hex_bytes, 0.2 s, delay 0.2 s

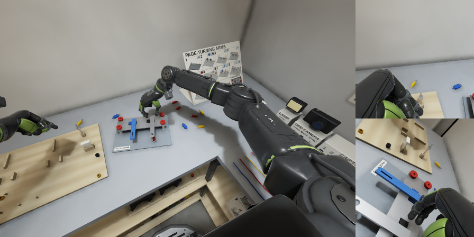R -127 486 501, 0 100 0, -99 0 -11, 31, tips 15 24 125, 24 70 125, 6 70 125, -10 41 66, -21 39 60. L -428 376 322, 41 83 37, 63 4 -78, 0, tips 21 -44 81, 17 -46 124, 6 -43 74, -10 -40 67, -22 -39 60. Base. Head -23 46. Camera 575, 0 72 70, 100 0 0

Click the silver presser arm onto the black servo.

800800800800800800AE0800800800800800800800800800800800800800800800A0080B975811778947FFF800800800800800800800800800800800800800800800800800800800800
